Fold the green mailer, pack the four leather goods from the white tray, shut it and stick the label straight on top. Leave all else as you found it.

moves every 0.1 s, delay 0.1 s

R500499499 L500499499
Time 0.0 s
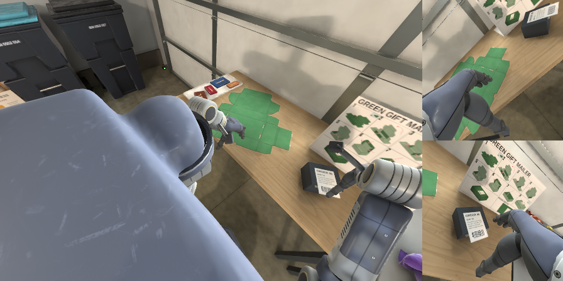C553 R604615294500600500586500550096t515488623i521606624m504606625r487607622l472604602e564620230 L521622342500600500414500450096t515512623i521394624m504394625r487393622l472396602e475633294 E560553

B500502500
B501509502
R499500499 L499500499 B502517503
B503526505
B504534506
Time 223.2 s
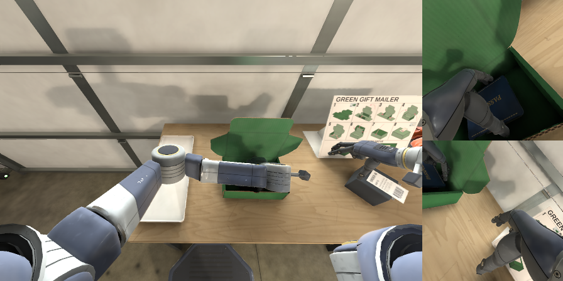C549 R624616325499599514453487587096t515490624i523604625m506604626r490540574l479537571e612607237 L550643327500600500497500400096t514512623i524395624m506394625r490460566l478461559e470592310 E500549

Rr500500495l501500496
Rr500500498l501500498
Rl500500498
Rt500511502i500493501m500493500l500501498 L499495499
Rt500517502i500488501m500488500 L499486499
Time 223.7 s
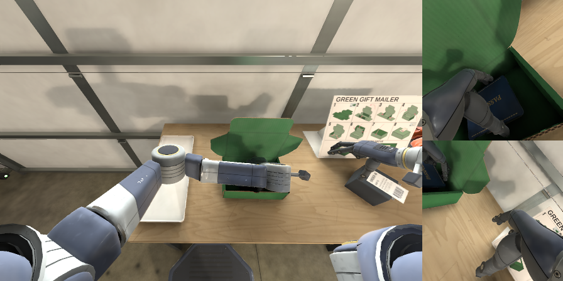C549 R624616325499599514453487587096t515488623i523605625m506606625r490540566l479539561e612607237 L550643327500600500497500400096t514512623i524395624m506394625r490460566l478461559e470592310 E500549

Rt500516501m500488500 L497476499
Rt500511500i501495499m500488500 L492468498501503499500
Rt500510500i501493499m500488500 L484467497501507497500e479489511
Rt500514500i500491500m500488500 L474476495502511495500e462494511
Rt500513500i500490500m500488500 L467485494502515495500
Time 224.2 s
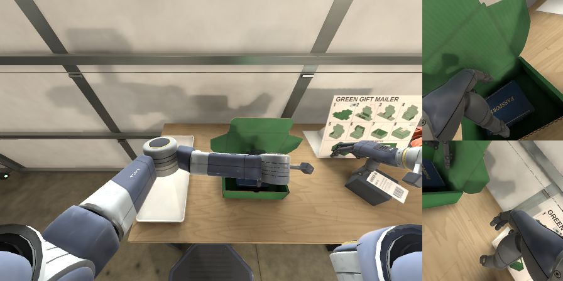C549 R623616325499599514453487587063t515510625i524589626m506587626r490540566l479539560e612607237 L545629327503600501490502400096t515512623i524395624m506394625r490460566l478461559e465588313 E500549

Rt500510500i500490500m500488500 L464488493502516494500
Rt500503500i500489500m500489500 L464489493503516494500
Rt500502500i500489500m500495500 L465490493503516494500e441503493
Rt500503500i500493500m500496500 L465490494502516494500e440501488
Rt501507499i500496499m500496499l500500499 L464489494502516494500e439501481
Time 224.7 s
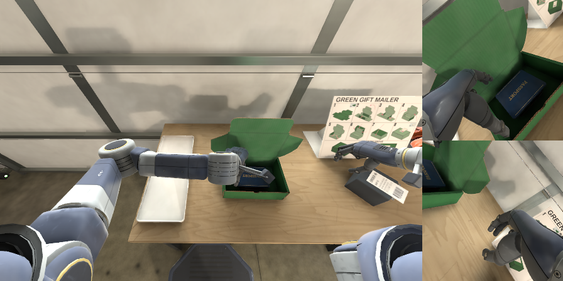C549 R624616325499599514453487587036t515521625i524572626m506572626r490540566l479539560e612607237 L527623323515599504461510408096t515512623i524395624m506394625r490460566l478461559e435590313 E500549

Rt500501500m500498500 L464489494502516494500e439500474
Rt500500499 L464489494502516494500e441497467
Rt500498500m500501500 L464489494502516494500e443493462
L464490494503516494500e446487458
L466490495503515494500e452481458
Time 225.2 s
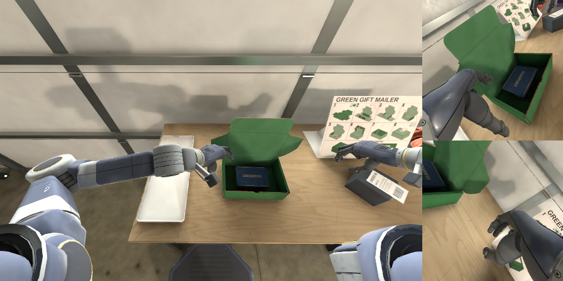C549 R624616325499599514453487587031t515524624i524570625m506570625r490540566l479539559e612607237 L508617320527596502437519425096t515512623i524395624m506394625r490460566l478461559e402589297 E500549

L471491495502513495500
L479493497501510496500
L489496499
hold
L500500499500500500500
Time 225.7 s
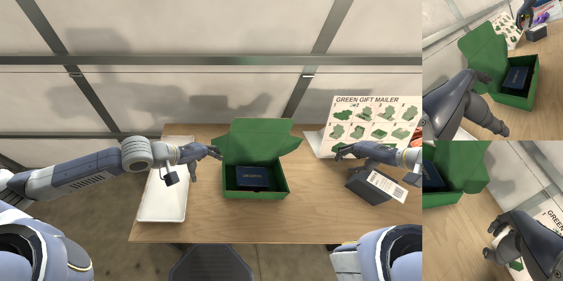C549 R624616326499599514453487587032t515523624i524570625m506570625r490540566l479539559e613607237 L497613319534594499427526437096t515512623i524395624m506394625r490460566l478461559e385580280 E500549

hold
hold
hold
B498497499
B492488497
B484476493
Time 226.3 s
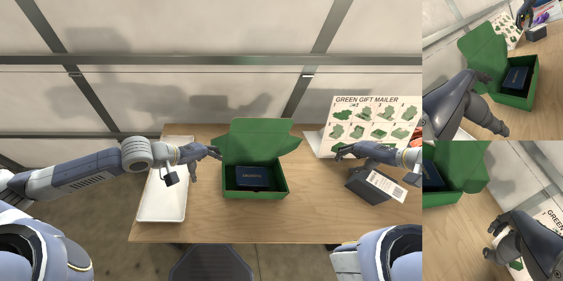C549 R624616325499599514453488587032t515523624i524570625m506570625r490540566l479539559e613607237 L498613319534594499427526437096t515512623i524395624m506394625r490460566l478461559e386580280 E500549

B476466490
B470458488
B467453487
B466451486
B467453486
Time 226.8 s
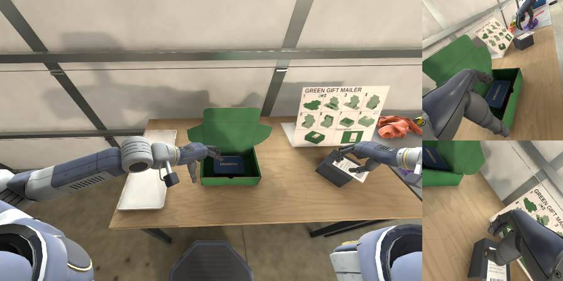C549 R624616325499599514453487587032t515523624i524570625m506570625r490540566l479539559e609607240 L497613318534594499427526437096t515512623i524395624m506394625r490460566l478461559e382580282 E500549

B470457488
B475464490
B481474492
B489485495
hold
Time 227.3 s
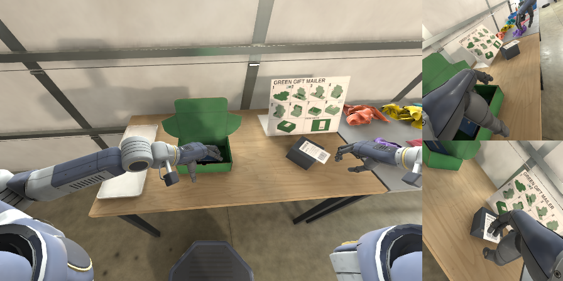C549 R623616326499599514453487587032t515523624i524570625m506570625r490540566l479539559e610607239 L496613319534594499427526437096t515512623i524395624m506394625r490460566l478461559e383580281 E500549

hold
hold
hold
hold
hold
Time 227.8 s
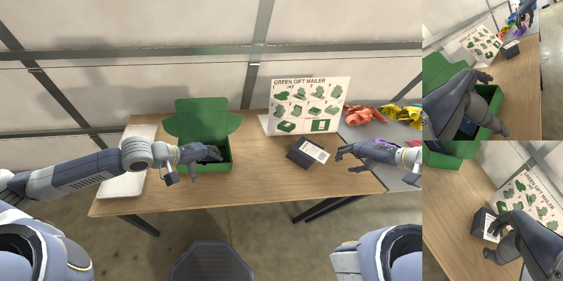C549 R624616325499599514453488587032t515523624i524570625m506570625r490540566l479539559e613607237 L497613319534594499427526437096t515512623i524395624m506394625r490460566l478461559e386580280 E500549

hold
hold
hold
hold
hold
hold
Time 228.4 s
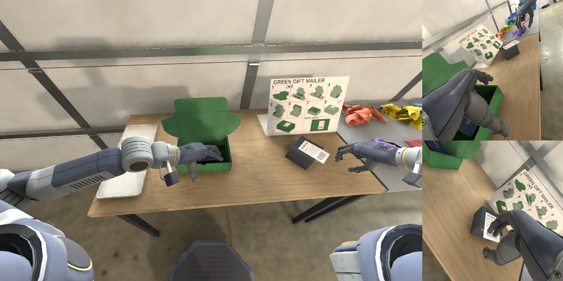C549 R624616325499599514453487587032t515523624i524570625m506570625r490540566l479539559e612607237 L497613319534594499427526437096t515512623i524395624m506394625r490460566l478461559e385580280 E500549

hold
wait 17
Le503511498
Le507527494
Le510535492
Le513536491
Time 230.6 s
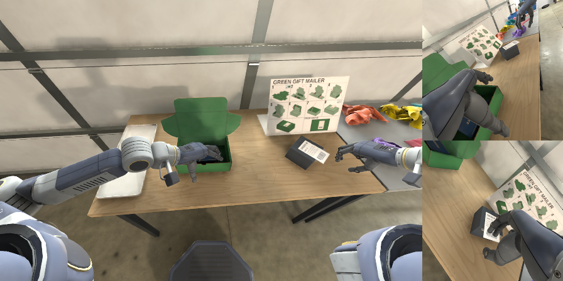C549 R624616325499599514453487587032t515523624i524570625m506570625r490540566l479539559e612607237 L497613319534594499427526437096t515512623i524395624m506394625r490460566l478461559e387586279 E500549

Le515535491
Le518534491
Le520533491
Le521531492
Le518523494
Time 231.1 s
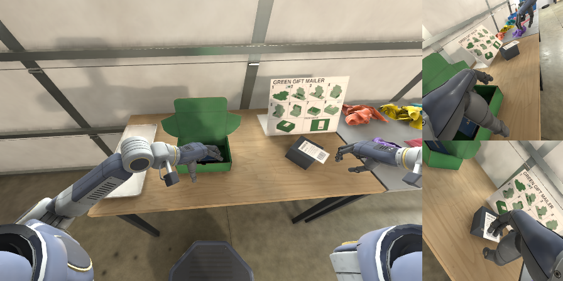C549 R624616325499599514453487587032t515523624i524570625m506570625r490540566l479539559e612607237 L497613319534594499427526437096t515512623i524395624m506394625r490460566l478461559e395605274 E500549

hold
hold
hold
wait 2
R490496501500501500500 L498500502501501499500t500490501i500508501m500506500
R478492504501502501500 L496502505502503498500
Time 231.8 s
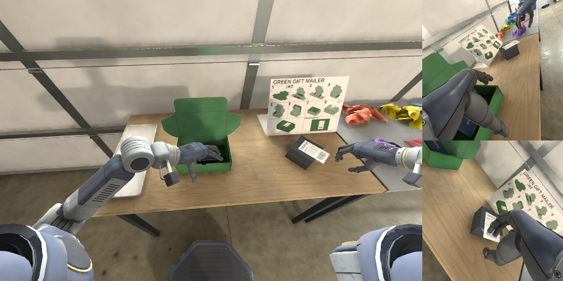C549 R624616325499599514453487587032t515523624i524570625m506570625r490540566l479539559e612607237 L497613319534594499427526437096t515512623i524395624m506394625r490460566l478461559e400611272 E500549

R467488508501503502500 L494504507503505497500i500507500m500506500
R460485510501503502500 L492504509504506497500t500494500i500505500m500506500
R457484511501503502500e500501508 L492504511504506497500t500493500i500505500m500506500
R457484511501503503500e502499510 L492504512504506496500t500493500i500506500m500506500
R457484511501504503500e502498513 L492505511504506496500t500493500i500505500m500506500
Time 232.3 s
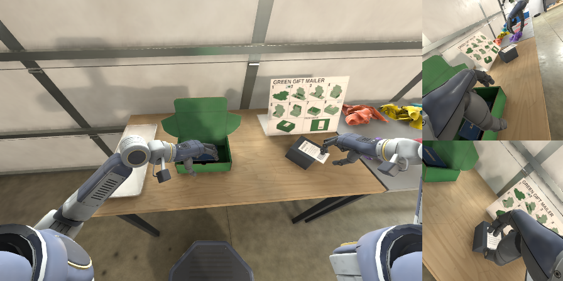C549 R606610330497599515458485589032t515523624i524570625m506570625r490540566l479539559e611609240 L495615324538592501423533446080t515499624i524406625m506404625r490460566l478461559e399612268 E500549

R456483511501504503500 L493505511504506496500t500493500i500505500m500505500
R456484510501503502500 L493504511504506496500t500494500i500506500m500505500
R457484511501503502500 L492504511504506497500t500495500i500505500m500505500
R457484511502504503500 L492505512504506497500t500495500i500505500m500505500
R457484511502504503500e505490527 L493505512504506496500i500505500m500505500
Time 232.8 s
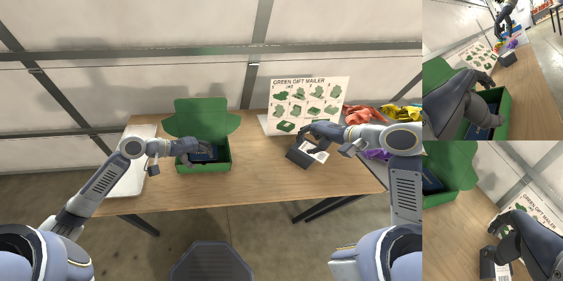C549 R582601337494598517464482592032t515523624i524570625m506570625r490540566l479539559e613607250 L491618330545589503420542458062t515490624i524415625m506412625r490460566l478461559e400614266 E500549

R457484511501504503500e505486531 L493504511504506496500t500496500i500505500m500505500
R457484510501504503500e502485535 L493504510504506497500t500496500i500505500m500505500
R457484510501503503500e499484538 L493505511504506497500i500505500m500505500
R457484511501503502500 L493505511504507496500t500497500i500505500m500505500
R457484511501504502500 L493505512504507496500t500497500i500505500m500505500
